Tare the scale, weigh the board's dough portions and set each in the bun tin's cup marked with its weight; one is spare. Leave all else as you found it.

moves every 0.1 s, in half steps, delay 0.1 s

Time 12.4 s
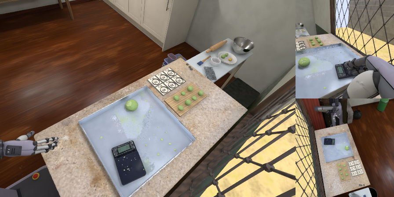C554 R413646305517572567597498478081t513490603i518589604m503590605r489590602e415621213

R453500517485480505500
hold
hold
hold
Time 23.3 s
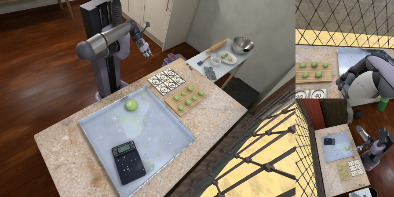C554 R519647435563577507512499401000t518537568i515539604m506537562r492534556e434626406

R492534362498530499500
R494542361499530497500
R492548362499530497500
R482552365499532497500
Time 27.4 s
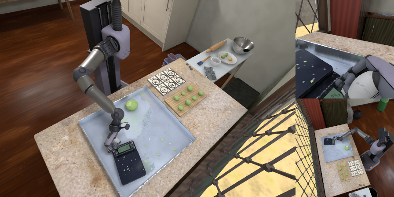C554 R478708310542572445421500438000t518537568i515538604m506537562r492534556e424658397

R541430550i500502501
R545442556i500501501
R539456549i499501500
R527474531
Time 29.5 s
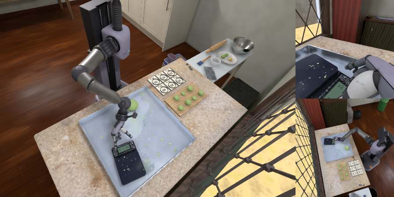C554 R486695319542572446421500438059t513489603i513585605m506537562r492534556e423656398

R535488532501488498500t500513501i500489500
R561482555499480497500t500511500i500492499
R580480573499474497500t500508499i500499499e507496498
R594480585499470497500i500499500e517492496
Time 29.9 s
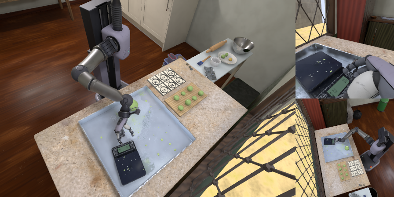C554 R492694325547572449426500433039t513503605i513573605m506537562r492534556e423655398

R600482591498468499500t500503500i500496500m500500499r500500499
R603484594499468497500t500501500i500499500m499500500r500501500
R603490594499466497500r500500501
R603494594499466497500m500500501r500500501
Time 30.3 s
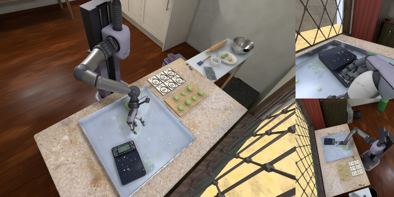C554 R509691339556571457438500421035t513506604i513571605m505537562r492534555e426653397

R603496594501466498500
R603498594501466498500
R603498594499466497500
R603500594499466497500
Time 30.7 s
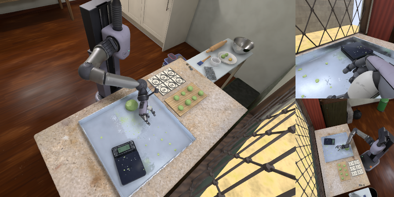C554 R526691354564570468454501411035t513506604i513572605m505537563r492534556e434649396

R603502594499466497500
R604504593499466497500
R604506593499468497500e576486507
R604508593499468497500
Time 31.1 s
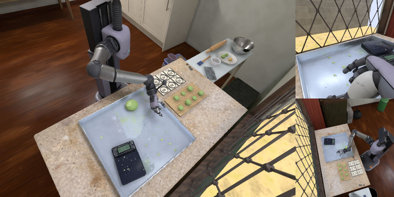C554 R543691370569569479471500404035t513506604i513572605m505537563r492534556e445644396

R600512591501468498500
R587512580500472500500
R568510564498478499500
R544506542498484499500
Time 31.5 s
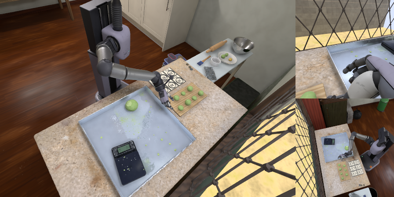C554 R559693384572569491488500401035t513506604i513572605m505537563r492534556e458642398

hold
R509500510501496498500
hold
hold
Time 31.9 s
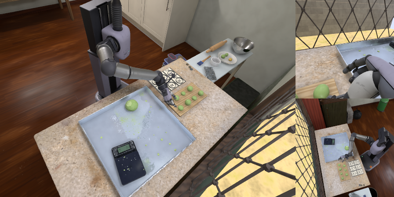C554 R563694387573568495493500400035t513506604i513572605m505537563r492534556e463642400

R499498502
hold
hold
R497496501
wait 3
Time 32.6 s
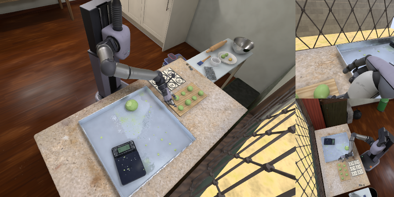C554 R563694387573568495493500400035t513506604i513572605m505537563r492534556e462642399

R515518501t500499500i500501500
R532538499
R551560500
R560572499
R554566499
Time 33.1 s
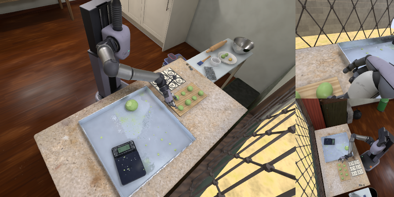C554 R567698387573568495493500400036t513506604i513573605m505537563r492534556e467644400

R541552498t500505500i500495500
R526532499t500513500i500488500
R515516501i500488500
Rt500502500i500498500m500500499r500500499
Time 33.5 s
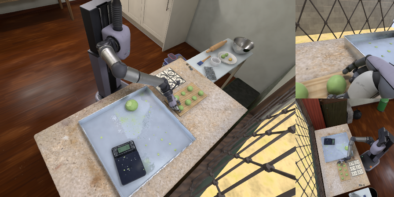C554 R574708386573568495493500400029t513510604i513568605m505537563r492534556e476649403

Rt500502500i500498500m500500498r500500498
Rt500502500m500500497
Rr500500498
Rt500503500i500497500
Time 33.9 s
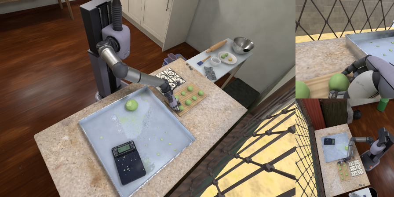C554 R575709386573568495493500400021t513516604i513562605m505537560r492534554e477649403

R499494502t500503500m500500499
R499472502i500497500r500500499
R499446502t499503499i500497499e486482497
R499430502t500503499
R499430504i500497500
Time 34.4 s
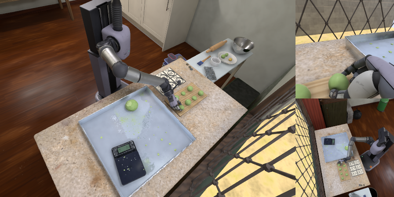C554 R575706386573568495493500400018t513518604i513561605m505537559r492534553e476648403

R500448504t500503500
hold
hold
Rt500503500i500496499
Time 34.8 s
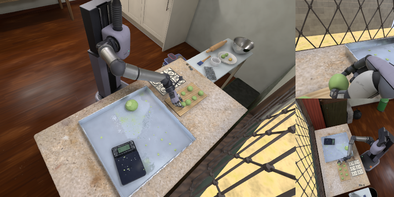C554 R575697386573568495493500400017t513519604i512560606m505537559r492534552e474644403

hold
hold
Rt500502500i500498500m500500501
Rr500500501
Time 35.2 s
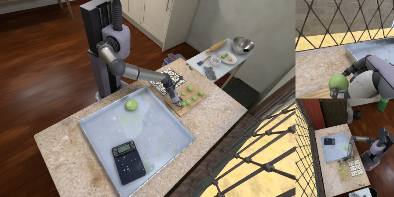C554 R575697386573568495493500400016t512519605i512559605m505537559r492534552e474644403

R501498503
Rm500500501
Rr500500501
hold
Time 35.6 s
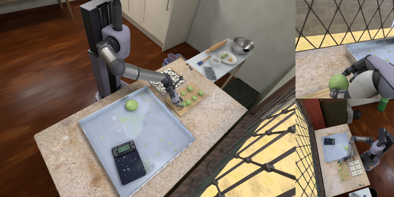C554 R575697386573568495493500400017t512519605i512560606m505537560r492534553e474644403

hold
R483490483500504500500m500500501
R464482461500510500500
R437476434500518500500
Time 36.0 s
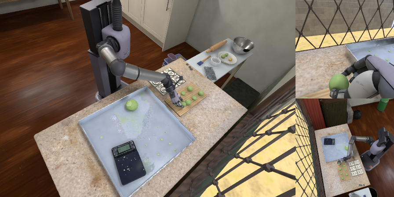C554 R575696386573568495493500400017t512519605i512560606m506536560r492534554e474644403

R419474414498522499500
R410476404498524499500
R406478398498524499500
R405482396500526500500
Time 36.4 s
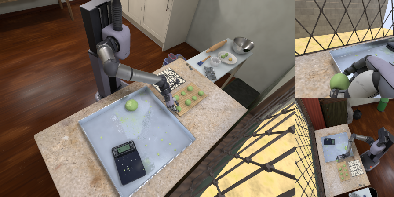C554 R564693373572568486482500402017t512519605i512560606m506536561r492534554e464643400

R405488396500526500500e430516482
R403492393501526498500
R403494393499526497500
R403496393498526499500
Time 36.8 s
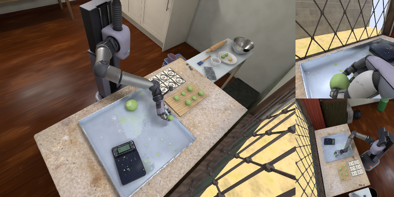C554 R548691356570568477468500405017t512519605i512560606m506536561r492534554e452645397

R405498396498528499500
R405500396498528499500
R405498396498528499500
R403498393498526499500
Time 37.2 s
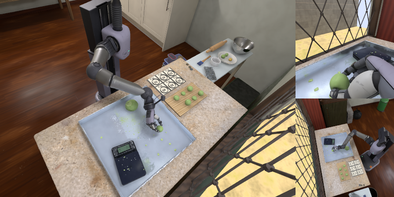C554 R533690338566567466454500411017t512519605i512560606m506536561r492534554e444647396

R403500393498526499500
R403500393500526500500
R403504395501526498500
R405506396498526499500
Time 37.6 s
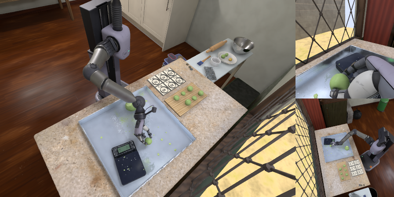C554 R517691320561566456442500419017t512519605i512560606m506536561r492534554e440649395

R408512399498526499500
R424532414498522499500
R441554435498518499500
R464560461
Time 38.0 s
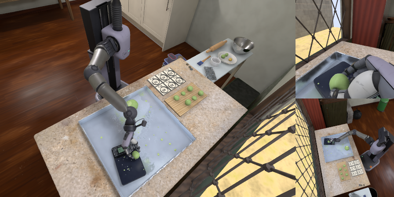C554 R502693303555566448431500427017t512519605i512560606m506536561r492534554e441651395

R481554482
R493536495t500499500i500502500r500500501
R497520501t500492500i500508500m500500501
Rt500488500i500512500r500500501
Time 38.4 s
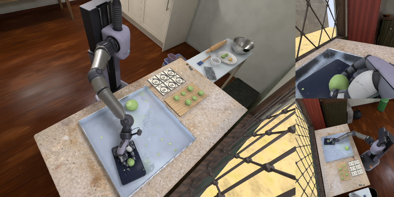C554 R497702298552566446428500431017t512518605i512560606m506536561r492534554e445655394

R499500504t500488500i500511500
R495490509
R488480515t500497500i500502500e470496501
R485476518e461498502
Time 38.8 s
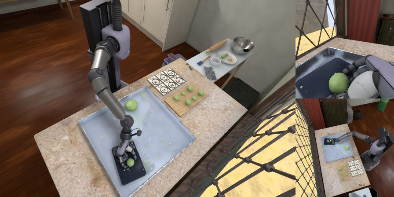C554 R497703298552566445428500431036t512506605i512573606m506536562r492534555e445655394

R487476518
R491482514
hold
hold
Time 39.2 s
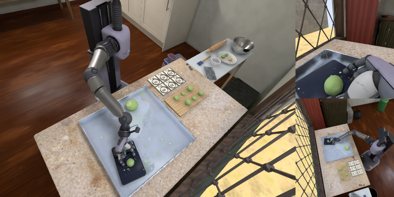C554 R495700300552566445428500431037t512505605i512573606m506536562r492534555e439655394

hold
hold
hold
hold
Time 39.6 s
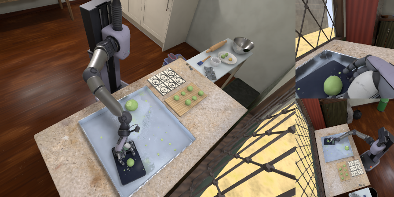C554 R495700301552566445428500431037t512505605i512573606m506536562r492534555e438655395

hold
hold
hold
R504506495
R509514488
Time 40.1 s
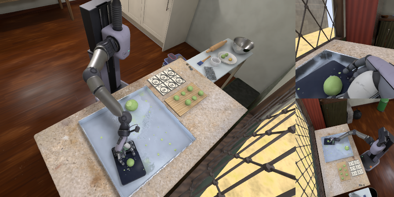C554 R495700300552566445428500431037t512505605i512573606m506536562r492534555e438655395

R513520483
R515518484t500502500i500498500
R511514487t500509500i500491500
Rt500509500i500490500
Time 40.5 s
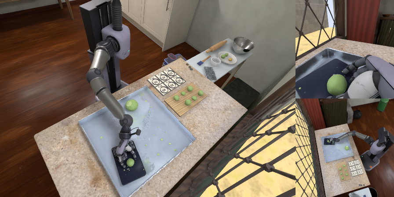C554 R496703298552566446428500431035t512506605i512572606m506536562r492534555e443656394

R505502498t500509500i500490500
Rt500509500i500493500
Rt501501499i501495499
Rt501502499i501493499m500500499r500500499
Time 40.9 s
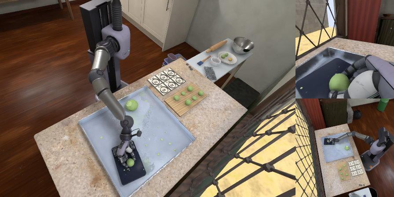C554 R497704297552566446428500431020t512516605i512561606m506536562r492534555e446656394

Rt501502499i501493499m500500498r500500498
R499494502t500503500
R499470502m500500498
R499444502r500500499
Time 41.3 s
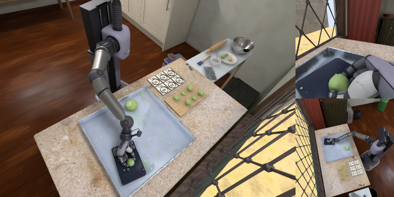C554 R497703297552566446428500431018t513516605i513557605m506536560r492534553e446656394

R499428504
R499430504t500504499
R500450504
hold
